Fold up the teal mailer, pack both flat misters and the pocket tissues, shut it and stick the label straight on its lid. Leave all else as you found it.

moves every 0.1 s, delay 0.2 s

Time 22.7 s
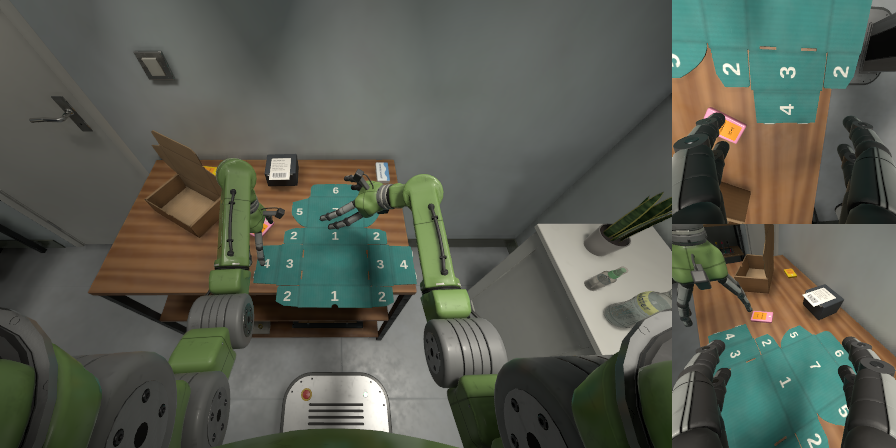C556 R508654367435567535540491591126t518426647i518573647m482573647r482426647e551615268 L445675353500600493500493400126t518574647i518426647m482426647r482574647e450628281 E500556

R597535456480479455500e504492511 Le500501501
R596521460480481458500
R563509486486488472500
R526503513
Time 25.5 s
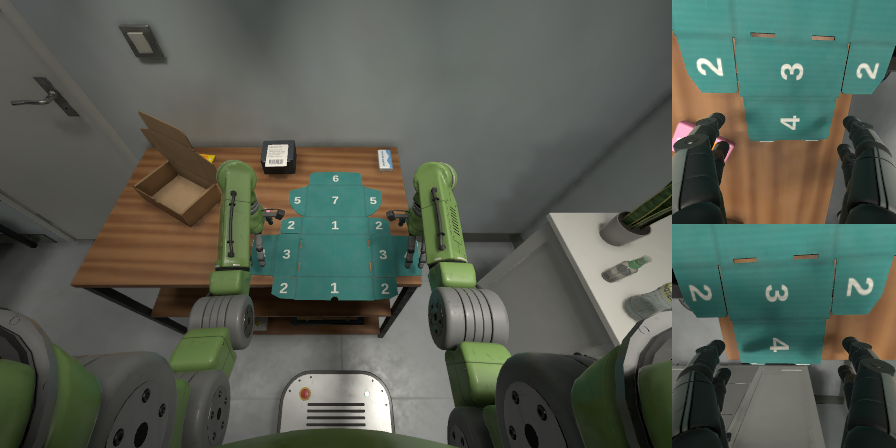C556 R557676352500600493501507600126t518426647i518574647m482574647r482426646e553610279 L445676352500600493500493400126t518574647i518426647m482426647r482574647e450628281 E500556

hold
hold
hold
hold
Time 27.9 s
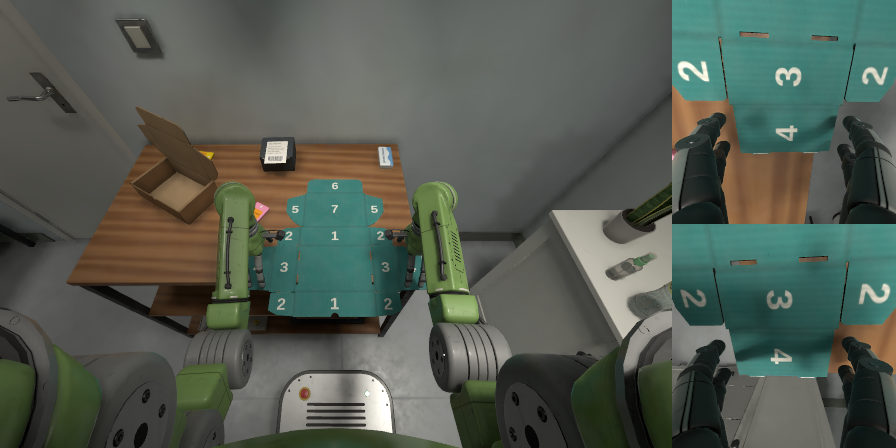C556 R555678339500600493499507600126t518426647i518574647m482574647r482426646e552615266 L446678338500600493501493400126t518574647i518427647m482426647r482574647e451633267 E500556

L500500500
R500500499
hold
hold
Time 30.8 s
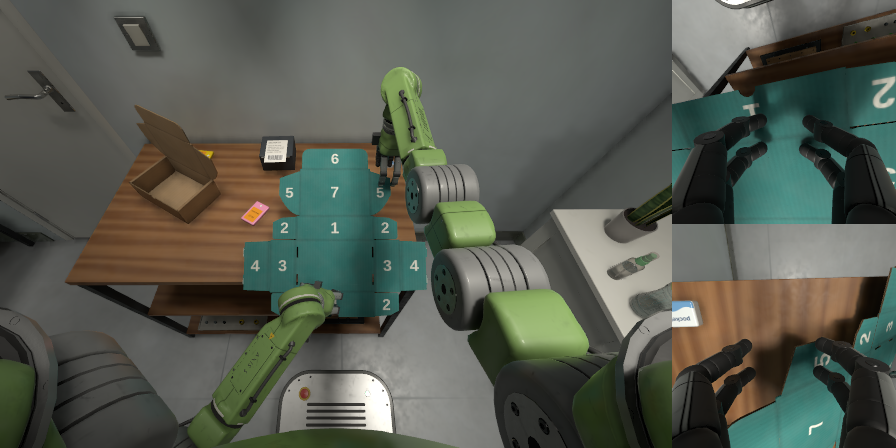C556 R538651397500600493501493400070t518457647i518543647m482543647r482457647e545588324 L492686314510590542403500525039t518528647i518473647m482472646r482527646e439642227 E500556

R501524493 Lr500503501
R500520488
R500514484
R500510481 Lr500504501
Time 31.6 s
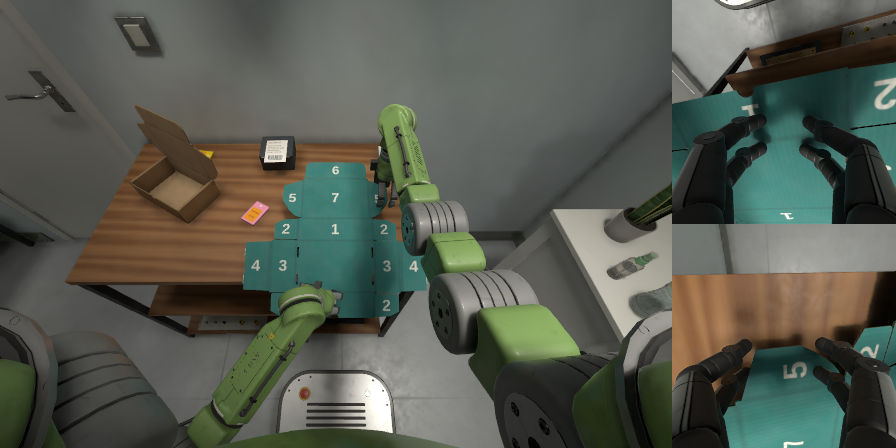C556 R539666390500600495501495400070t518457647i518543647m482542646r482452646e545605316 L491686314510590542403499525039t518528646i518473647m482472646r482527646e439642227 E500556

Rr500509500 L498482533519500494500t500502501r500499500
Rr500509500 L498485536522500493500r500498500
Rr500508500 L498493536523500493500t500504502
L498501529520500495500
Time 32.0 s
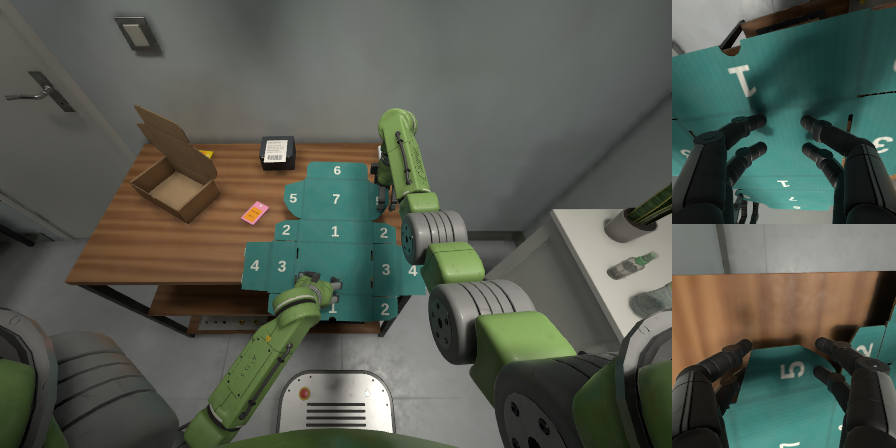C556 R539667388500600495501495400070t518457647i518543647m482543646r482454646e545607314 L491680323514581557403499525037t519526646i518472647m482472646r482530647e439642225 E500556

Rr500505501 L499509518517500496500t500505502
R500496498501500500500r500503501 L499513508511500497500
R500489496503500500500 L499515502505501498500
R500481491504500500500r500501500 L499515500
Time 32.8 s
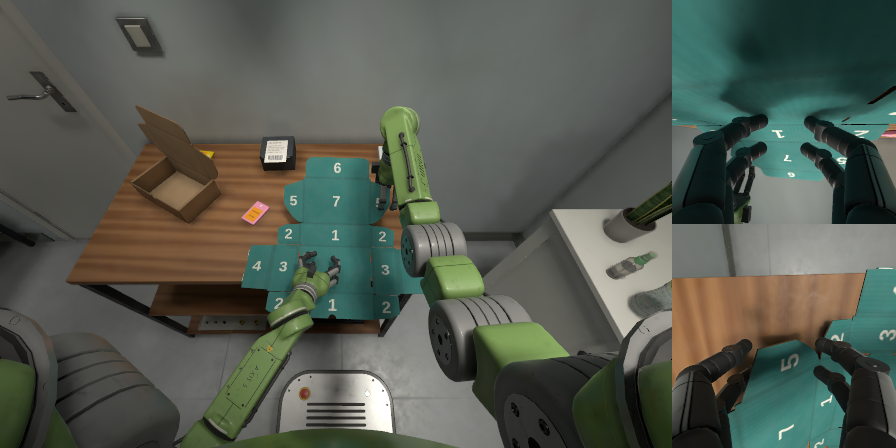C556 R539660384500600500501500400070t518457647i518543647m482543647r482460647e545612310 L492679337521556580403500525039t517530647i518475645m482472646r482528647e438642222 E500556

R500469450508500501500e503507449 Li500495503e501504501
R500475445508500501500e504506441 Lt503499500e502503501
R501483441508500500500r500501500e504510437 Li500494504
R501492439507500500500e505509432 Le501501501
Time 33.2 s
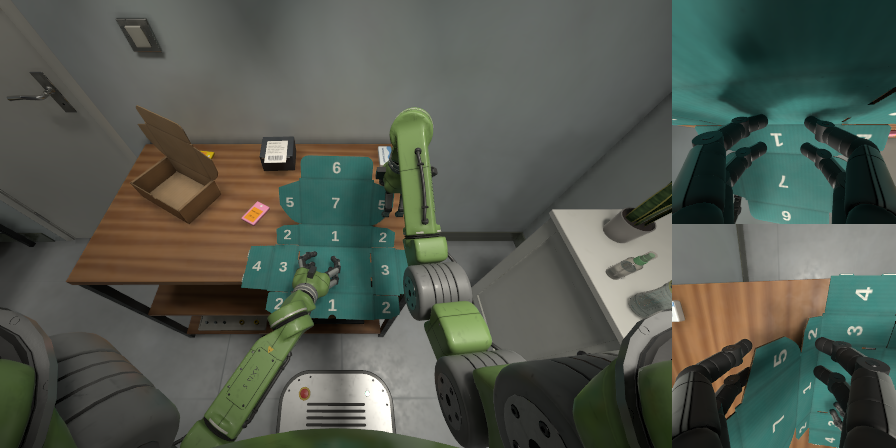C556 R539646368500599513501513401070t518457647i518543647m482543647r482457647e546619291 L492679337521556580403500525040t517530647i518474645m482472646r482528647e438642222 E500556

R501501437505500500500e507505427 Lt503498500i500493504e500501500
R501509436502500500500r500503500e509499425 Le500501499
R501517439500500500500e510500429 Lt502498500i500493503
R500524445r500504500 Lt502497500
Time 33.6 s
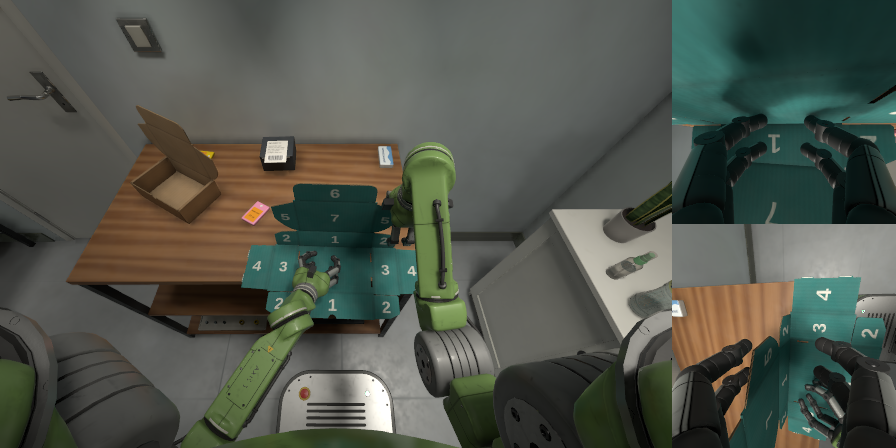C556 R539641343500597526501526403070t518457647i518543647m482543647r482455646e549622263 L492679338521555581403500525040t518530647i518473646m482472646r482528647e438642222 E500556

R500529452
R501530461r500504500 Li500494502
R501528471 Lt502497500
R501517485 Li500494501
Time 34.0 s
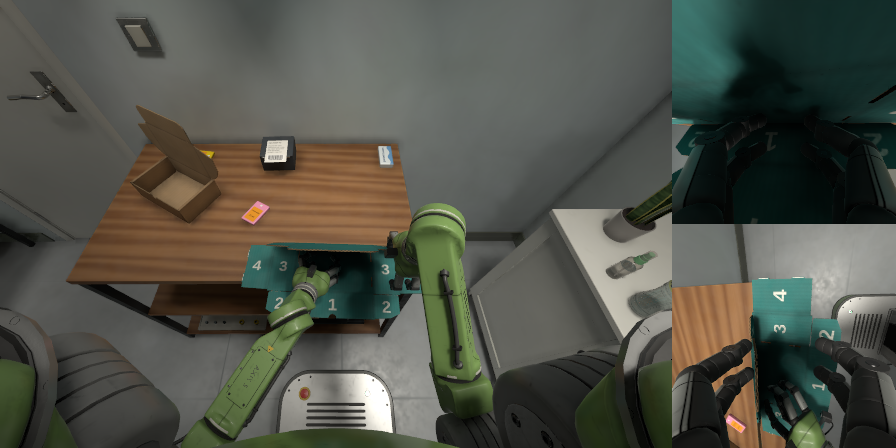C556 R539649319500596527501527404070t518457647i518543647m482543647r482456646e554625236 L492679338521555581403500525041t519529647i518472647m482472646r482528647e438642222 E500556

R501497507 Lt502496499
R500479529
R500469549 L498515499497500501500i500494501
R499469560
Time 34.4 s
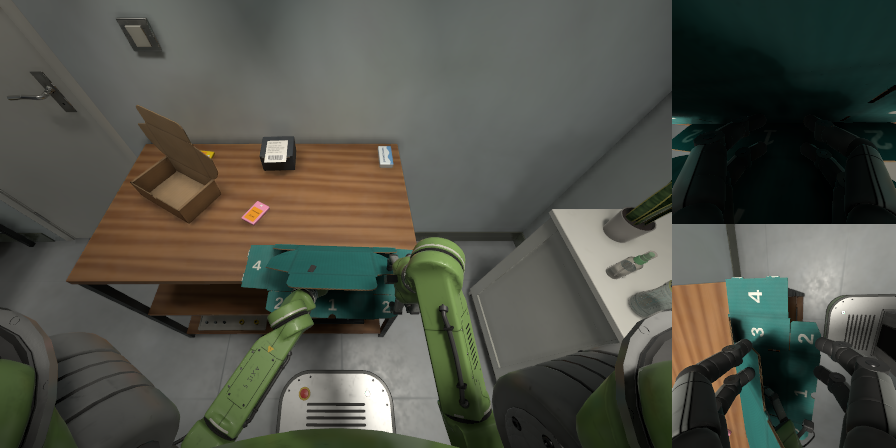C556 R539655312500596527501527404070t518457647i518543647m482543647r482457646e556626228 L491679338521555581403500525041t519529647i518472647m482472646r482528647e438642222 E500556

R500475567 Lt501496500
R500484569499500500500
R500493569496500500500r500500501
R500501566493500500500 L499515498
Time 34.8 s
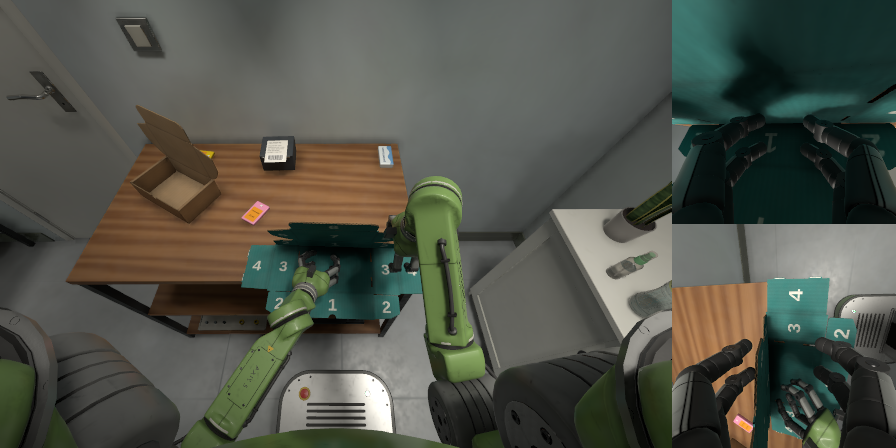C556 R539643334500597525501525403070t518457647i518543647m482543647r482459646e550620253 L491679338521555581403500525041t519528646i518471647m482472646r482528647e438642222 E500556

R500508559493500500500r500499500
R506510546494500500500 Li500496501
R522507527r500499499
R534503512 L499513498
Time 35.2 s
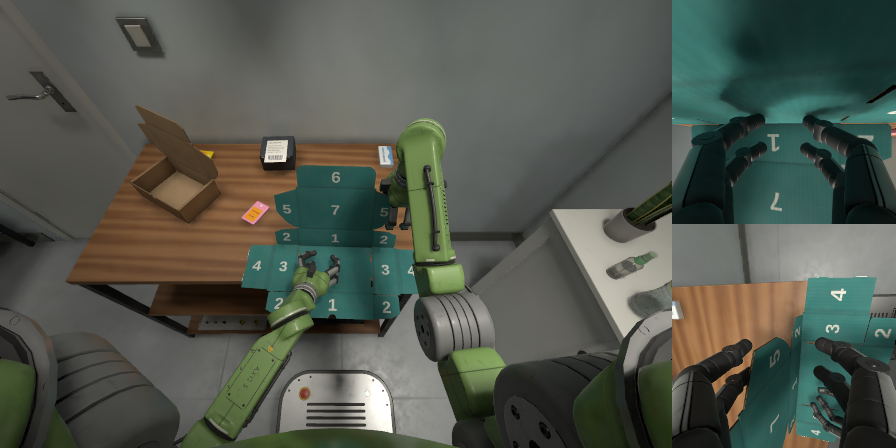C556 R539643360500599516501516401070t518457647i518543647m482543647r482458647e547612281 L491679337521555581403500525041t519528647i518471647m482472646r482528647e438642222 E500556

R533502502 L499507498
R524500499 L499503498i500497502
R512500499 L499503498i500498501
L499503498
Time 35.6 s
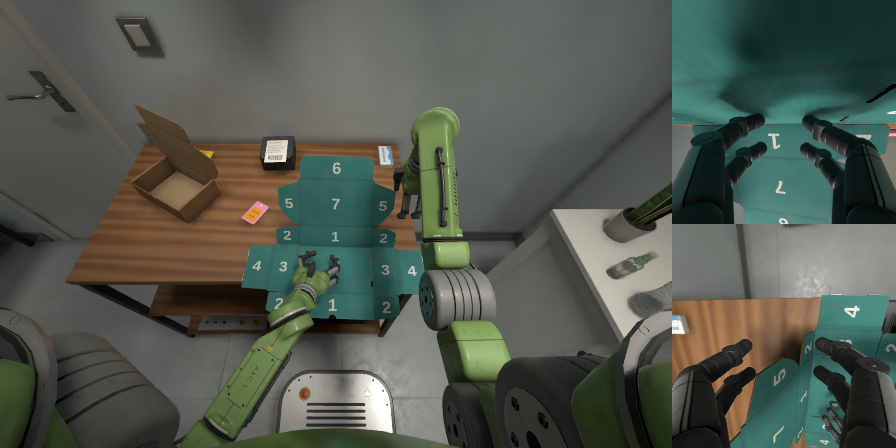C556 R550645367500599513501513401070t518457647i518543647m482543647r482457646e551611287 L491679337520556580403500525041t519528647i518470647m482472646r482528647e438642221 E500556

hold
Li500499500
Lt500500499i500500501
L500503498i500501500
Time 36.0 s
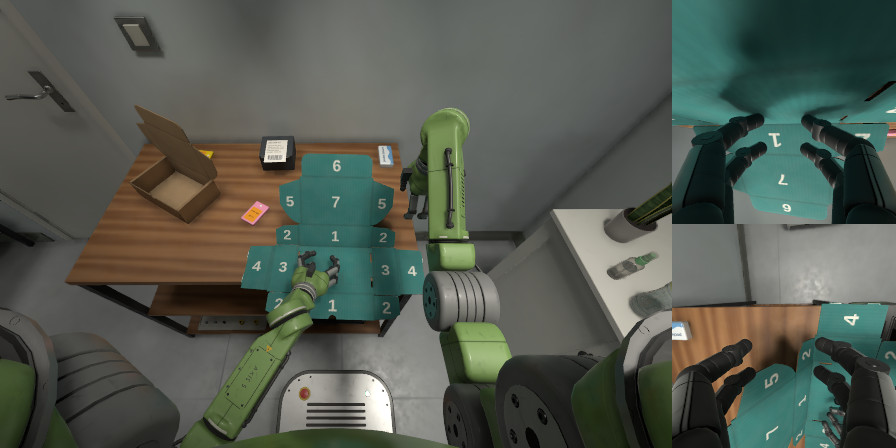C556 R553645366500599513501513401070t518457647i518543647m482543647r482457646e552611286 L491679337521557580403500525040t519526647i518470647m482472646r482528647e438642221 E500556

L500503499
L499503501t500501500i500501500 B498500500
L499503503t499502501 B496500500
L499503504i500501500 B494500500
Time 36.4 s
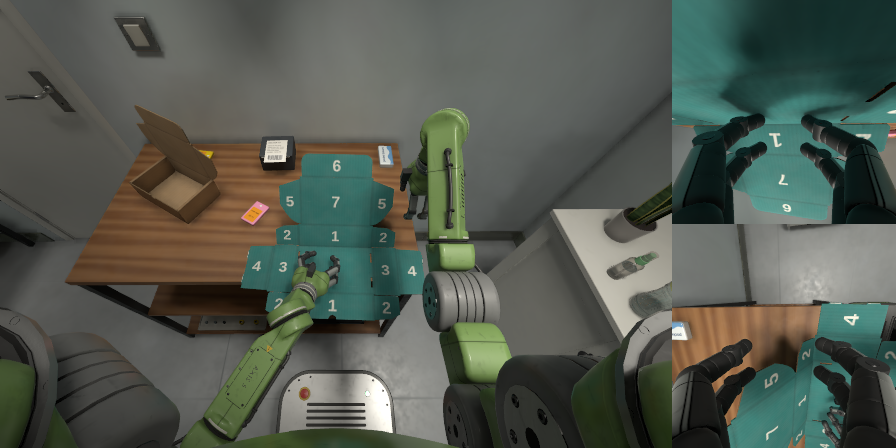C556 R552645366500599513501513401070t518457647i518543647m482543647r482457646e552611286 L491679337521557580403500525039t519526646i518471647m482472646r482528647e438642221 E500556

L499503506 B493501500
L499503508 B491501500
L499503509i500501500 B489500501
L499503510 B488500501
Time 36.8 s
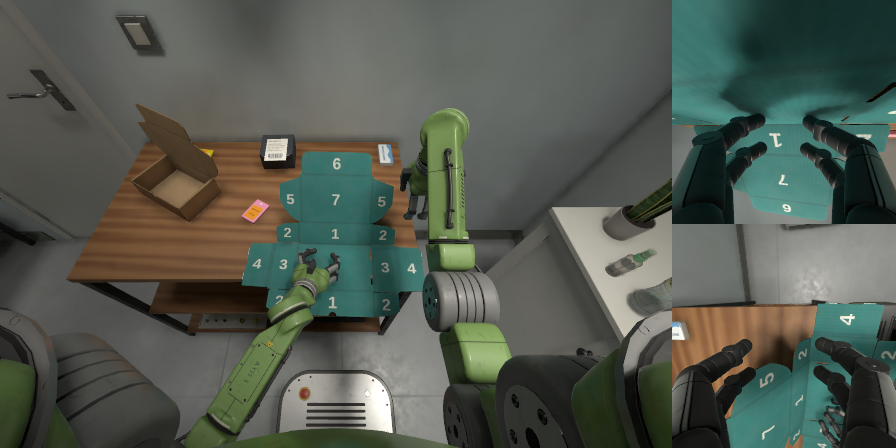C556 R552645366500599513501513401070t518457647i518543647m482543647r482457646e552611287 L491679339521557580403501525041t518528647i518471647m482472646r482528647e439643222 E500556

L499503511i500502500 B487500500
L499503513 B486501500
L499503514 B485501500
L499503514i500502500 B485501501
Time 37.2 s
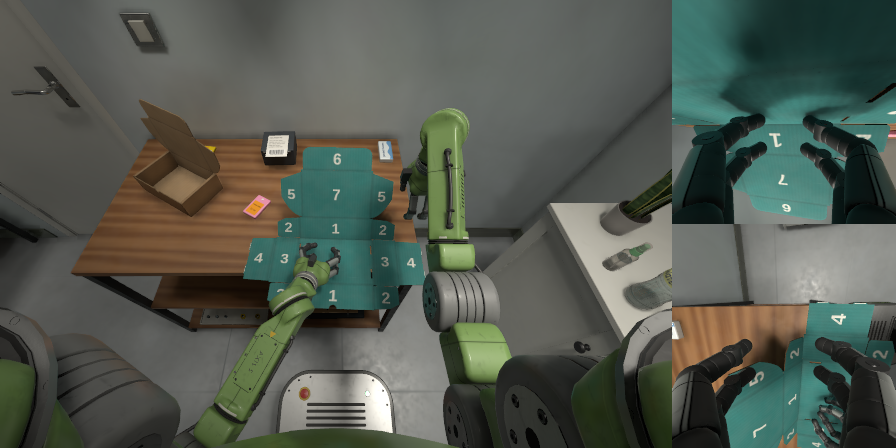C556 R552645366500599513501513401070t518457647i518543647m482543647r482457646e552611287 L491679344521557580403501525041t518528647i518471647m482472646r482528647e442644226 E500556

L499503515 B484500500
L499503516 B483500500
L499503516 B483501500
L500503516i500503500 B483501501
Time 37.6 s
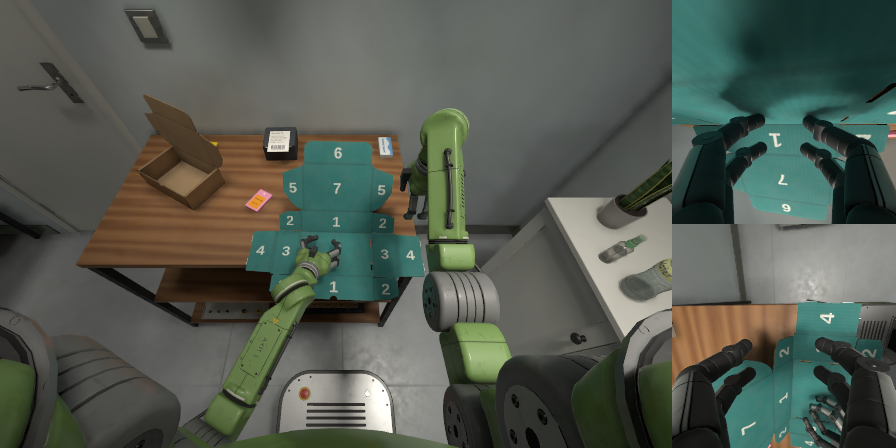C556 R552645366500599513501513401070t518457647i518543647m482543647r482457646e552611287 L492679351521557580403501525041t518528647i518471647m482472646r482528647e446645231 E500556

L499503516 B483501501
L498503515 B483500500
L499503515i500503499 B484500500
L499503514i500504499 B484500500
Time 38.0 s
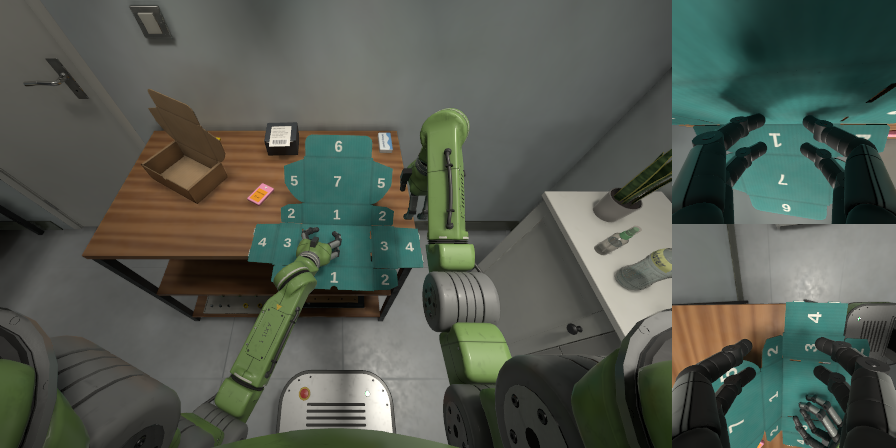C556 R552645366500599513501513401070t518457647i518543647m482543647r482457646e552611287 L492679358521557580403501525041t518528647i518471647m482472646r482528647e449646237 E500556

L499503513 B485501501
L499503512 B486501500
L499503511 B487501500
L498503510 B488500500
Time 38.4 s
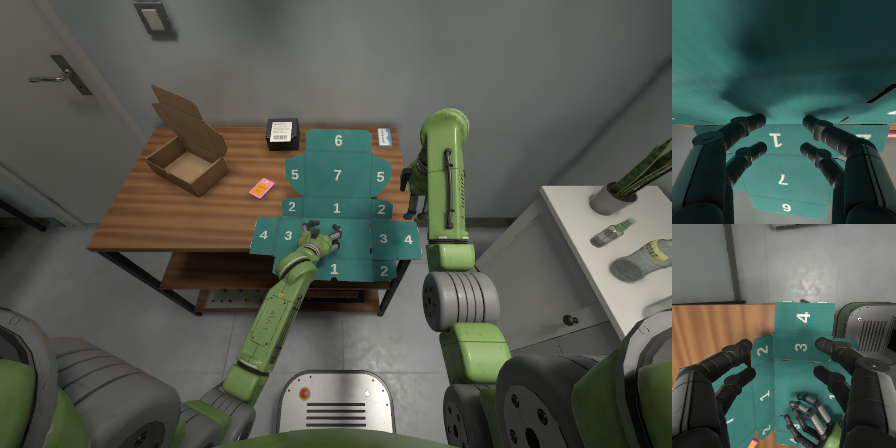C556 R552645366500599513501513401070t518457647i518543647m482543647r482457646e551611287 L492679364521557580403500525040t518528647i518472647m482472646r482528647e451647242 E500556

L498502508 B490500501
L499502506t501500500 B492500500
L499502506 B494501500
L499503504 B495500500
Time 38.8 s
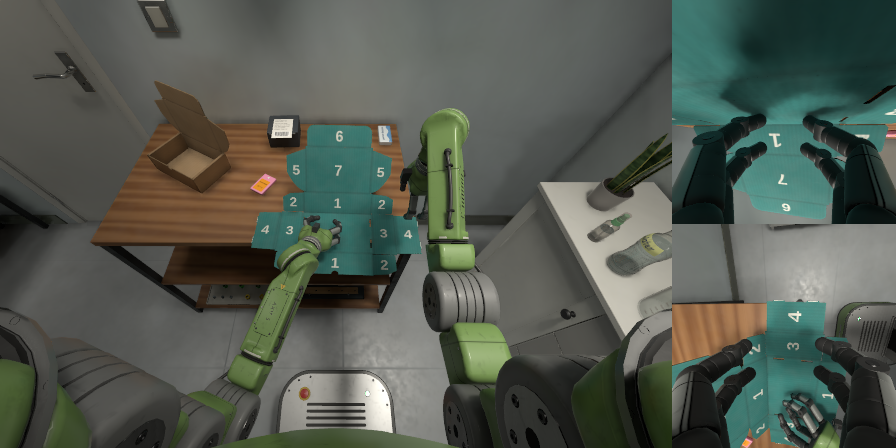C556 R552645366500599513501513401070t518457647i518543647m482543647r482457646e552611287 L492679369521557580403500525040t518528647i518472646m482472646r482528647e453647246 E500556

L499503503 B496500500
Li500501500
hold
hold
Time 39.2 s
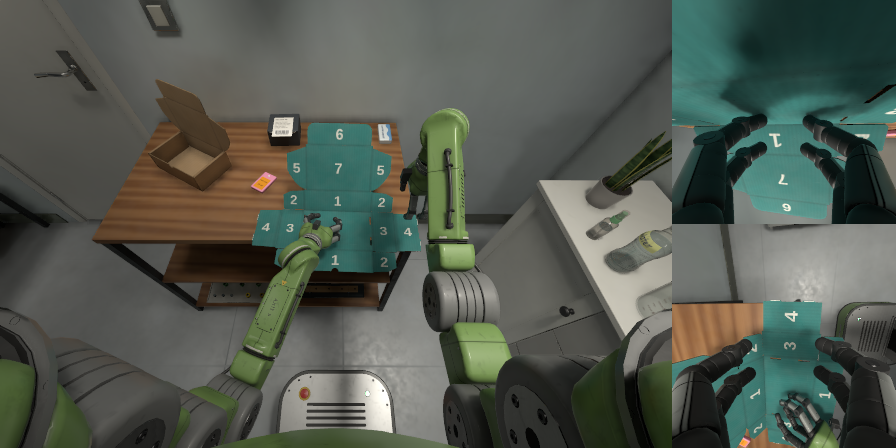C556 R552645366500599513501513401070t518457647i518543647m482543647r482457646e552611286 L493679371521557580403500525038t518528647i518474646m482472646r482528647e454647248 E500556

L500500500500500500500
R500501499 L500499500i500499500
R500504499e500505500 Le500505501
R500509499e500510501 Lt500499499e500510501
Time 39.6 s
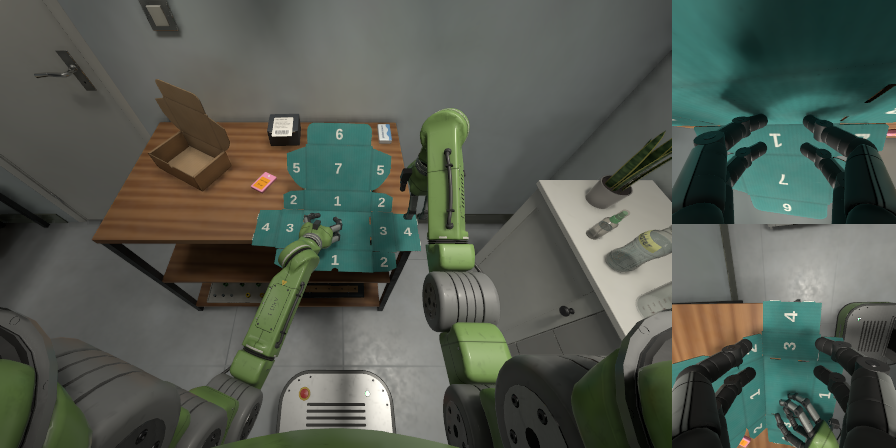C556 R552645366500599513501513401070t518457647i518543647m482543647r482457646e552611286 L493679370521557580403500525038t519528647i518474646m482472646r482528647e454647248 E500556

R500513499e500514501 Li500499500e501514502
R499516499e500517501 Le501516502
R499518499e500519501 Li500498501e501518503
R500518499e500519501 Lt500501501e501519503
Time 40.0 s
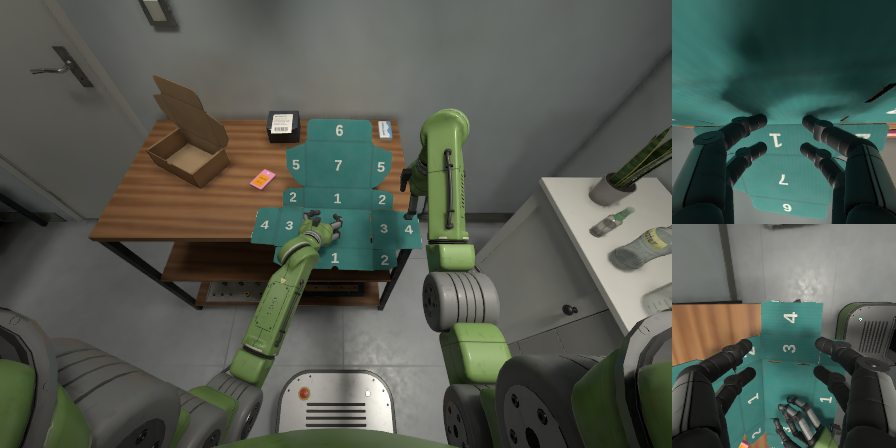C556 R552645366500599513501513401070t518457647i518543647m482543647r482457646e552610286 L493674370521557580403500525038t519527646i518473646m482472646r482528647e454646248 E500556

R500517499e500518501 Le501518503
R500515499e500516501 Le501515503
R500512499e500512501 L500500499e501512503
R500507499e500508501 Li500498500e501508502
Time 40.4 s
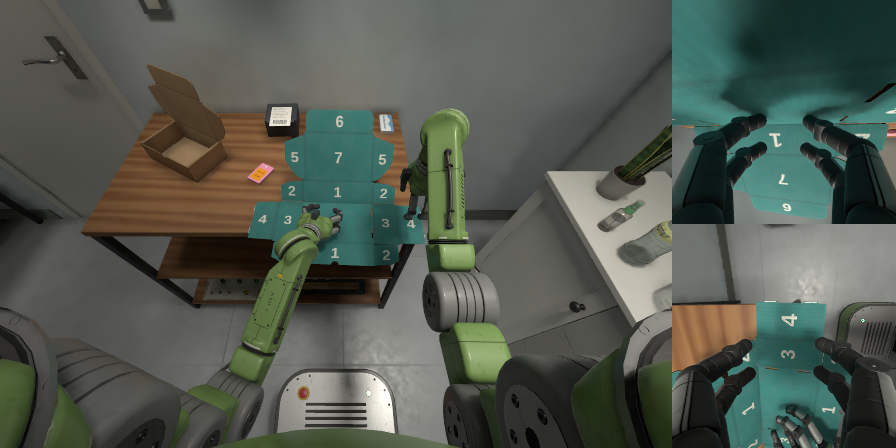C556 R552645366500599513501513401070t518457647i518543647m482543647r482457646e552610286 L493666370521557580403500525040t519528647i518472647m482472646r482528647e454645249 E500556

R500503499
R499500499
hold
hold
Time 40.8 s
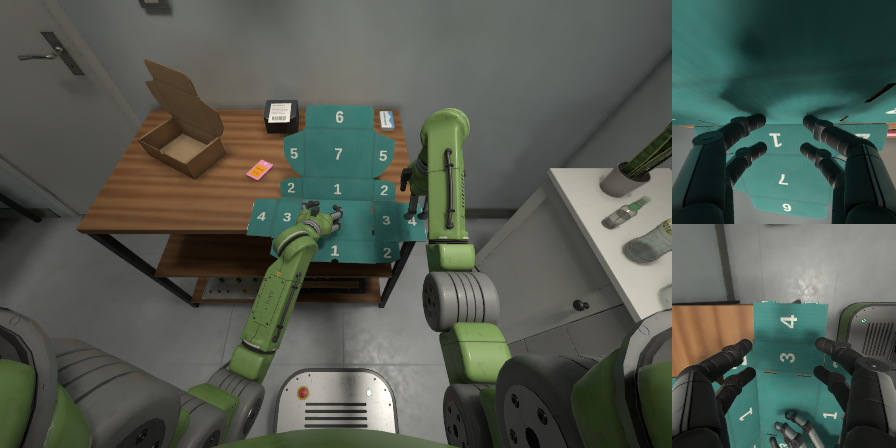C556 R552645366500599513501513401070t518457647i518543647m482543647r482457646e552611286 L493664370521557580403500525041t519528647i518471647m482472646r482528647e454646250 E500556

R500500499
R497499497501500500500t500503500i500497500m500497500r500503500 L500499500498500500500
R482493485506501500500t500508500i500492500m500492500r500509500 L499496502487497501500
R465489470511501500500t500512500i500488500m500488500r500512500 L499492504475494502500i500501500
R458496460514501499500t500512500i500488500m500488500r500512500 L497492507469493504500
R458508456514502499500t500510500i500489500m500489500r500510500 L495495510468492505500
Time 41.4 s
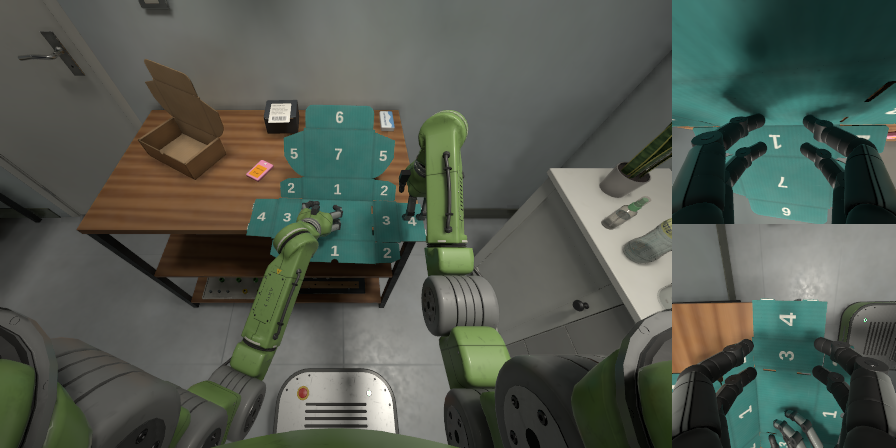C556 R550644364500599517501517401064t518460647i518540647m482540647r482460646e551612282 L493664371519562576403501524041t518528647i518471647m482472646r482528647e456645253 E500556

R459520454513502500500t500508498i500489498m500489498r500511498 L495500513468491505500
R460525454513501501500t500502500i500498500m500499500r500501500 L495502514471492506500
R463528456514501501500t500503499i500496499m500496499r500503499 L495505511478494505500
R467529460514501500500t500512497i500483495m500483495r500516496 L496508506485496504500
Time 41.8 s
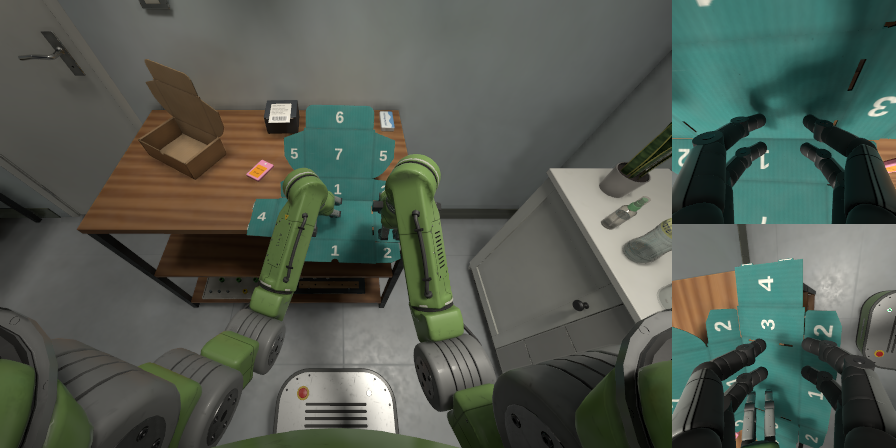C556 R533646348502593536499536407036t518474646i518526646m482526646r482474646e548624259 L491663374508590543401504511040t519528647i518472647m482472646r482528647e464636279 E500556

R476533470514501500500t500500501i500500501m500499501r500500501 L498512501492497502500
R485536481513500500500i500505502m500504502 L499512500
R493535492509499500500t500493502 L499513499
R497530500505499500500
